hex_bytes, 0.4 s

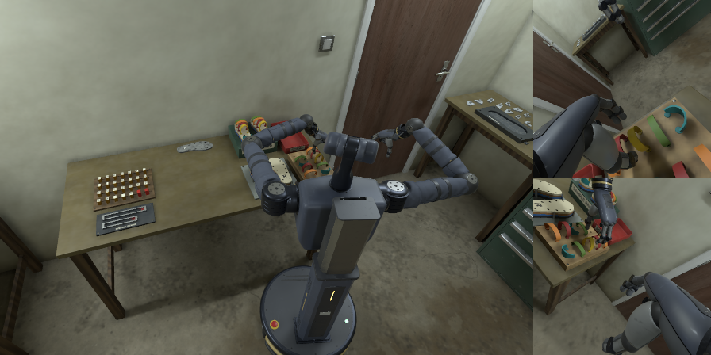R 599 975 1211, 0 100 0, -62 0 78, 82, tips 15 -2 124, 24 95 125, 6 95 125, -10 41 66, -21 39 59. L 327 1062 1298, 0 100 0, -94 0 -34, 54, tips 15 -12 124, 23 -81 125, 6 -81 125, -10 -40 66, -21 -39 59. Base. Camera 1143, 3 70 71, 100 -4 0

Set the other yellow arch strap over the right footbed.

8008008008008008002628008008008008008008008008008008008008008008007FF7FF8238008008006F0800800800800800800800800800800800800800800800800800800
